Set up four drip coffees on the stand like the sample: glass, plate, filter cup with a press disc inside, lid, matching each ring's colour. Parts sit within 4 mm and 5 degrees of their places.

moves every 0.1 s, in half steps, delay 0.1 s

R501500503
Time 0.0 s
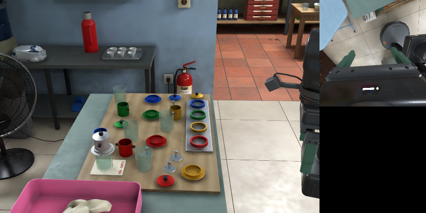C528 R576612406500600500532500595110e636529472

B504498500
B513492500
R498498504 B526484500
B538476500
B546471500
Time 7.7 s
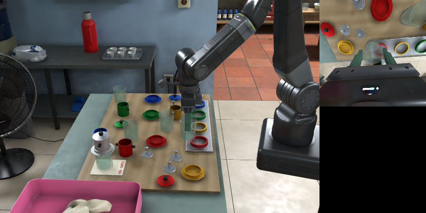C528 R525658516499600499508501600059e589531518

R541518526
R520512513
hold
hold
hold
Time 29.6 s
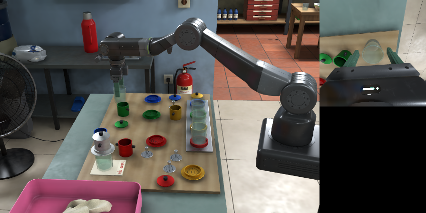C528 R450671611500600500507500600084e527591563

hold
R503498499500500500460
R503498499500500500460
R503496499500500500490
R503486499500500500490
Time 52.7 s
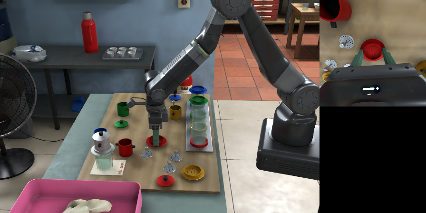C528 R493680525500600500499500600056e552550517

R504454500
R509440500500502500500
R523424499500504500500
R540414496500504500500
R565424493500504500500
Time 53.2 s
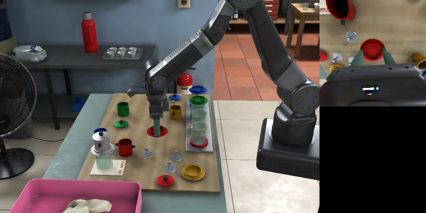C528 R496665525500600500500500600056e565541518

R583444492498506499500
R596468489498506499500
R601484488501506498500
R599496488
R591502489500504500500
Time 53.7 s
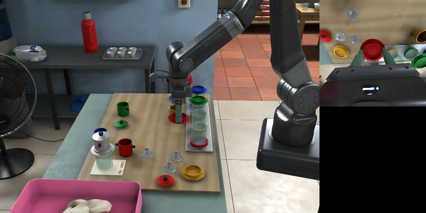C528 R519655522500600500505500600056e588531520

R569510493
R546514495498502499500
R523510499
hold
hold
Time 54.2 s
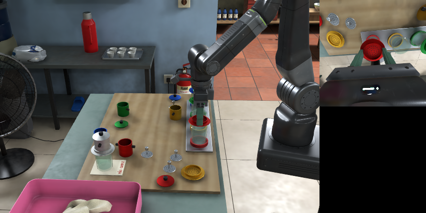C528 R532657520500600499507501600056e594529520

hold
R500500500
hold
R498500499
R498500499
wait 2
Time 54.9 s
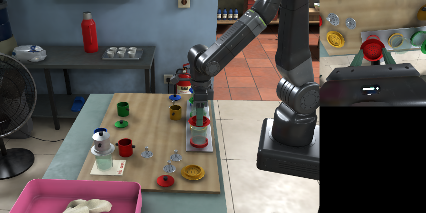C528 R532657520500600499507501600056e594530520

R502508501
R504516502
R504520502
R502520501
R500514500
R500508500500500500516
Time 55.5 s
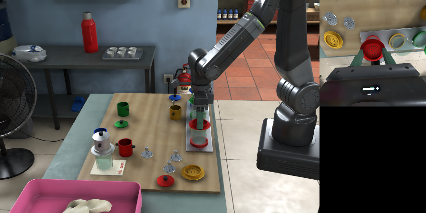C528 R532662520500600500507500600056e590531519

R502504501
hold
hold
hold
hold
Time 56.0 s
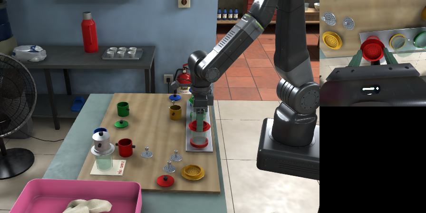C528 R532662520500600500507500600072e589531519

hold
hold
R500484500
R499468497
R496462478
R491466452500500500510
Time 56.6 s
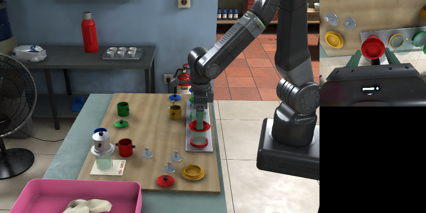C528 R531657518500600499507501600072e593530519

R485476425
R479486406
R478496396
R480504397
R480524404
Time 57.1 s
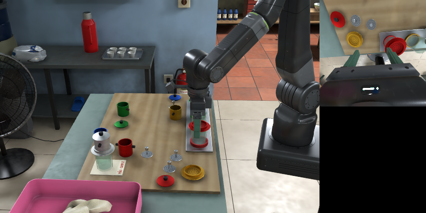C528 R526654494500600500507500600082e591531511

R482546414
R485568434
R493580458
R497572480
R499552493
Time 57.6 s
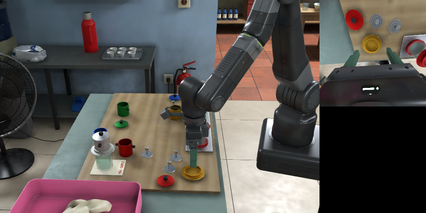C528 R523671479501600500507500600082e577539497

R500526500
hold
hold
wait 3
R504498502
R503498504
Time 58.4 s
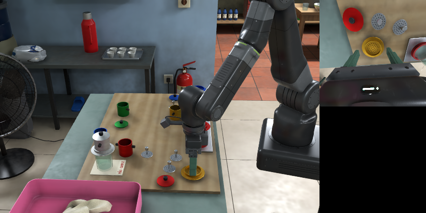C528 R523674478500600500507500600082e575541495

hold
hold
hold
R502510501
R503522499
R502526501
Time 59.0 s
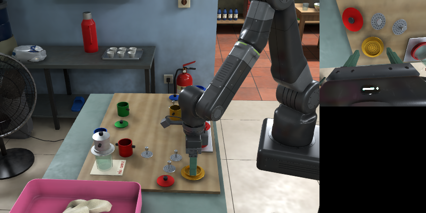C528 R523676479500600500507500600082e573542494

R502522501
R501514503
R502508501
hold
R502500501
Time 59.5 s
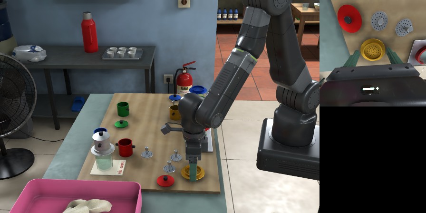C528 R523681478500600500507500600082e571544493

R502500501500500500460
R501500503500500500460
R501498503500500500460
hold
R502498501500500500460
R502500501500500500490
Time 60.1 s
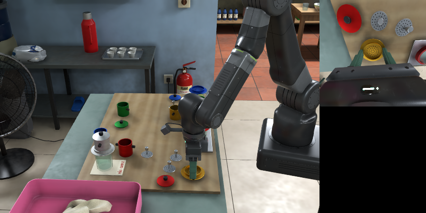C528 R523681478500600500507500600057e571544493

R502496501500500500490
R502486501500500500490
R502470501
R501454503
R503442508
R503426520
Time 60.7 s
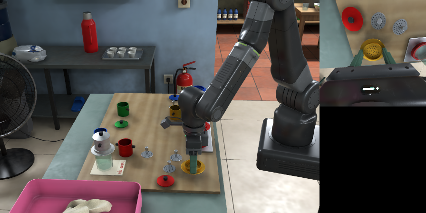C528 R523672479500600500507500600057e577540497

R507414533
R511418553
R513430570
R514450584
R518466595
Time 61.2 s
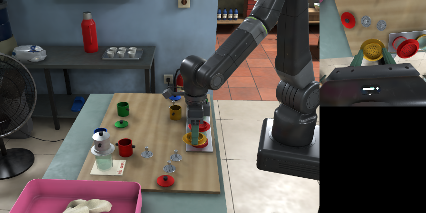C528 R526653494500600499507501600057e591531512

R517480601
R519490602
R519498602502500501500
R519504602
R517508601
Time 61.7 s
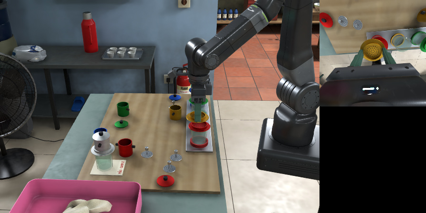C528 R530650521500600499507501600057e598529521

R517510601
R517514597
R514520586
R509526561
R506528537
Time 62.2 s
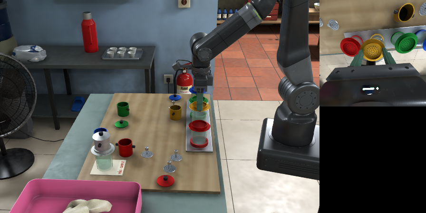C528 R534655544500600499507501600057e596529527

R503520515
hold
hold
hold
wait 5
R500508500
